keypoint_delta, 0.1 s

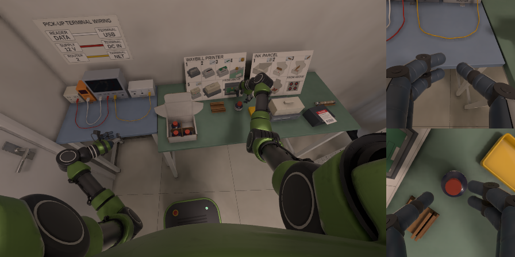R 322 737 680, 11 97 21, 75 6 -66, 44, tips 0 -31 146, 12 30 146, -12 30 147. L -426 704 380, 1 56 83, 100 0 -1, 14, tips 0 16 145, 12 -15 147, -12 -15 146. Base. Camera 852, 0 86 51, 100 0 0

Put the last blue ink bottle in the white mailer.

R500510500504500497497500503t500501500i500500500m500499500 L500500500496500501505500500t500500500i500501500m500500500 B500500500
